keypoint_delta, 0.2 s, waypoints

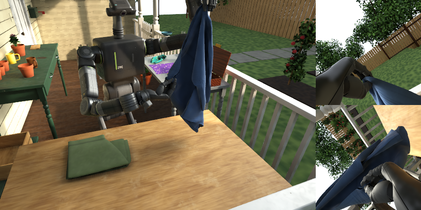R 61 358 857, 53 -65 54, 65 73 23, 0, tips 17 51 120, 28 56 126, 4 57 125, -13 51 122, -28 53 109. L 200 77 950, 17 78 -61, -25 63 73, 0, tips 15 -48 121, 23 -58 127, 5 -58 125, -13 -50 122, -28 -52 109. Base. Camera 756, 0 50 87, 100 0 0

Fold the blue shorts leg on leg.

R487486493505510508506511504t504526484i492481491m501489495r500500500l500501500 L510503506496502500496502500t505472483i496525488m500511494r500500500l500500500
